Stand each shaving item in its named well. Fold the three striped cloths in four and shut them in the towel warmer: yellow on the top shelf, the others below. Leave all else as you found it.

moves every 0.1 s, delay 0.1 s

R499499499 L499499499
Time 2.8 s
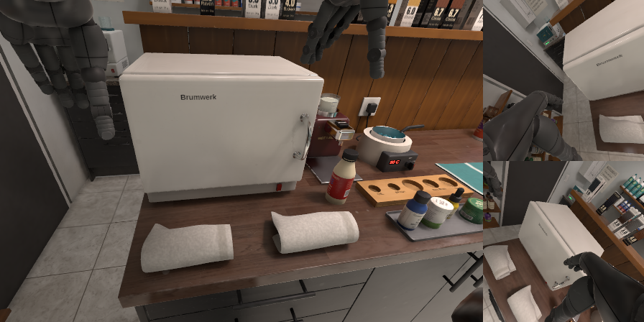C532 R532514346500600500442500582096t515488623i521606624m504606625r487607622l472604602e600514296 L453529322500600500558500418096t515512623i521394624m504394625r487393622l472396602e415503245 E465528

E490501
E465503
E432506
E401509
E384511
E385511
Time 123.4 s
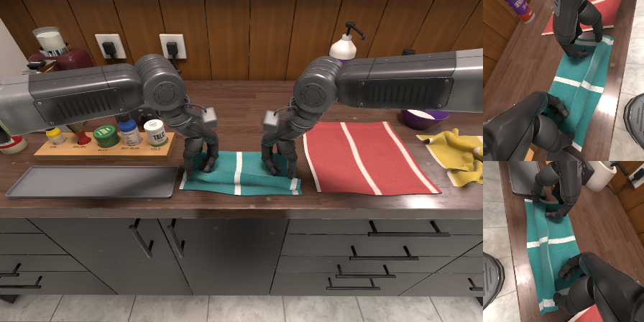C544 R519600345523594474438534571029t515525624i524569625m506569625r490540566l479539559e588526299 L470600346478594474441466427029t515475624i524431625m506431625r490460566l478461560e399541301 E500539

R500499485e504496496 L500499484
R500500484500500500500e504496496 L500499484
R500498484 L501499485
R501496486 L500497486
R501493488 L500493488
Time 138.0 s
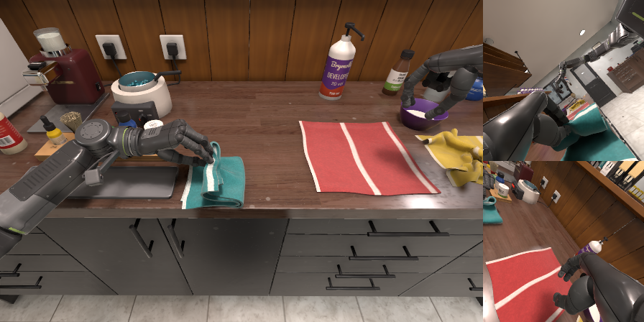C544 R584563354495600508451490586029t515525624i524569625m506569625r490540566l479539559e626536260 L475590343579561500439579502000t514462624i517446626m503450624r490457556l478459551e385592282 E500539

L485512499499500497500e502513491
L490508499500500498500e503511494
L495503499
L498501499
hold
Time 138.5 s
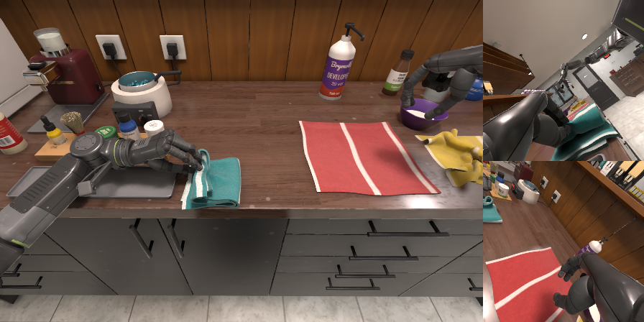C544 R584563355495600508451490586029t515525624i524569625m506569625r490540566l479539559e626536260 L470595343581558500442581501000t514462624i517446626m503450624r490457556l478459551e386598278 E500539

hold
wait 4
L501500499
L503501499500500501500
L504502499499500501500
L504501499499500501500
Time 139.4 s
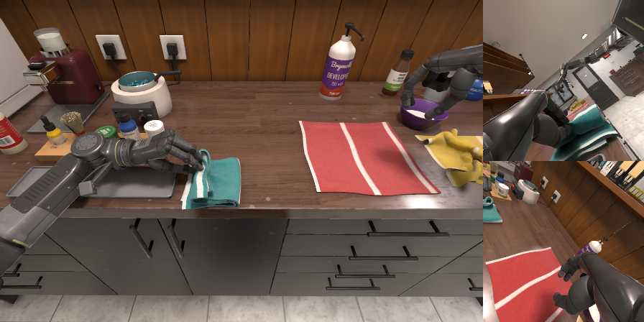C544 R584563355495600508451490586029t515525624i524569625m506569625r490540566l479539559e626536260 L470595343581559499441581501000t514462624i517446626m503450624r490457556l478458551e386598278 E500539

hold
hold
hold
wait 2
Lm502511494
Lt503482492i504512495m502504496r500501502l500501501
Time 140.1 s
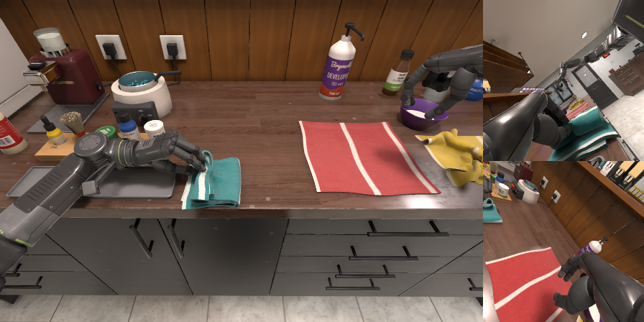C544 R584563355495600508451490586029t515525624i524569625m506569625r490540566l479539559e626536260 L471596343580559499441580500000t514462624i517446626m503450624r490457556l478458551e386598279 E500539

Lt502500499i505498499m501490500r500501504l501502506
Lt500513500i504484500m502481501r500504507l501502505
Lt499516501i502482500m502481502r500502507l500501503
Lt499515501i502485500r500501505l500500502
Lt500506500i501495499m500496500r500499503
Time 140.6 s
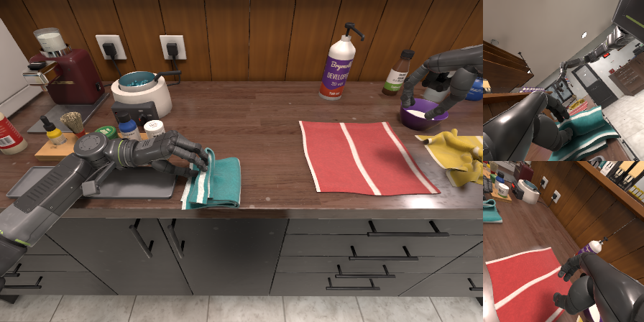C544 R584563355495600508451490586029t515525624i524569625m506569625r490540566l479539559e626536260 L471596343580559499441580500024t515472624i523433626m506432625r490460563l479461556e386598279 E500539

Lt500501500r500500502l500500502
Li500501500m500501500
Ll500500502
hold
Ll501500501
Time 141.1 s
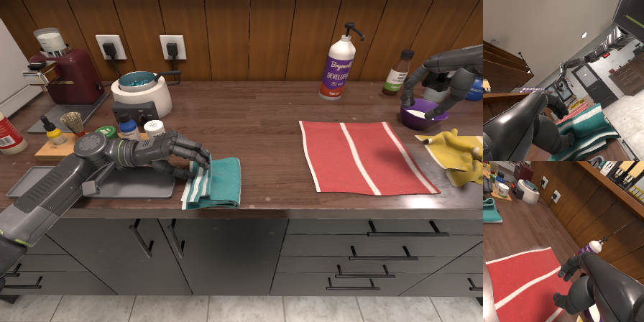C544 R584563355495600508451490586029t515525624i524569625m506569625r490540566l479539559e626536260 L471596343580559499441580500034t515478624i524428625m507429626r490460566l478461559e386598279 E500539

hold
hold
hold
L499499499500500502500
L498499499500500504500
L498499498501500507500
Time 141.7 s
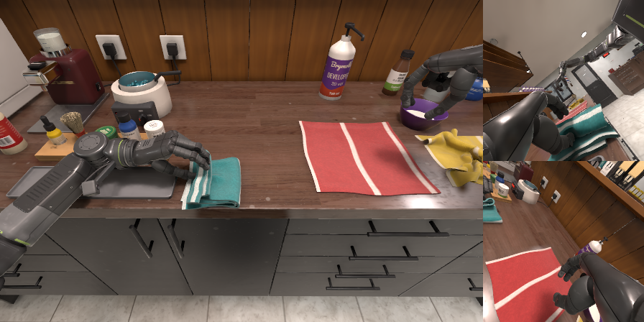C544 R584563355495600508451490586029t515525624i524569625m506569625r490540566l479539559e626536260 L471596343579561499439579500034t515478624i524429625m507429626r490460566l479461559e386598279 E500539

L498499497501500508500
L497499497500500509500
L496500497500500510500
L497500497500501511500
L498500496500501511500
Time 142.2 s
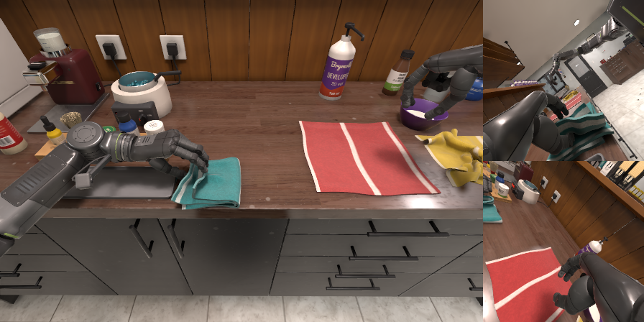C544 R584563355495600508451490586029t515525624i524569625m506569625r490540566l479539559e626536260 L470597342569572499428569501034t515478624i524429625m507429626r490460566l479461559e384593280 E500539

L497499497501500511500
L496499497501500511500
L496499497501500511500
L496499497500500511500e495485504
Re500498498 L495499497500500511500e496484504
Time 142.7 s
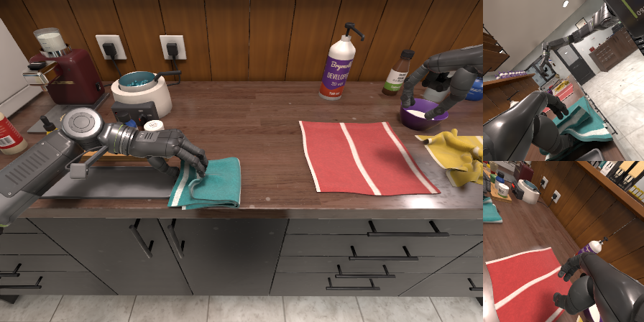C544 R584563355495600508451490586029t515525624i524569625m506569625r490540566l479539559e626536260 L468597341554584499416554502034t515478624i524429625m507429626r490460566l479461559e382586282 E500539

L494499498500500511500
L495498497501500510500
L493500497500500510500
L487499498500500509500
L479498499500500508500
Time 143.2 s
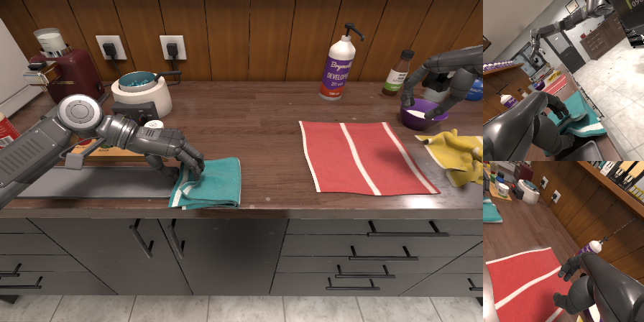C544 R584563355495600508451490586029t515525624i524569625m506569625r490540566l479539559e626536260 L464598340537593499407537502034t515478624i524429625m507429626r490460566l479461559e380580284 E500539

L474496499500499507500
L474494499500497506500
L480489500500494505500
L488484501500492504500
L492481502500490504500
